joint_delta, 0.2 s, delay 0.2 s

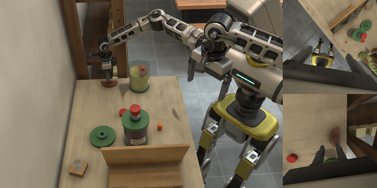R joints 52 94 -75 69 -79 69 6, 284 -660 85, 0 0 -100, -54 -84 0, 34. L joints 142 7 -99 78 141 -99 71, 341 -22 475, 0 0 -100, 0 -100 0, 110. Torso joints 484. Base. Camera 906 311 1053, -48 -54 -70, -74 67 -1

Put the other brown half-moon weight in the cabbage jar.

R473477471431545460504500 B500500500
